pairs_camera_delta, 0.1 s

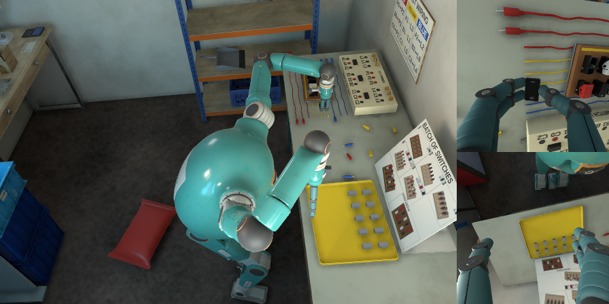R 270 131 1241, 12 66 74, 17 -75 64, 126, tips 0 -75 146, 12 74 147, -12 74 147. L 456 -227 1871, 12 51 85, 4 -86 51, 17, tips 0 16 144, 12 -18 146, -12 -18 146. Base. Camera 2188, -12 -66 -74

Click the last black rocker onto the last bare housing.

R: rotation rx=-0.1 ry=+0.0 rz=+0.0 | L: position x=-11 y=-48 z=+44 rotation rx=+1.6 ry=+0.4 rz=+0.1 grip=-15 thumb thumb_x=+0 thumb_y=-28 thumb_z=-15 index index_x=+0 index_y=+24 index_z=-11 middle middle_x=+0 middle_y=+23 middle_z=-10 | base forward=+0 left=+0 turn_left=+0.0
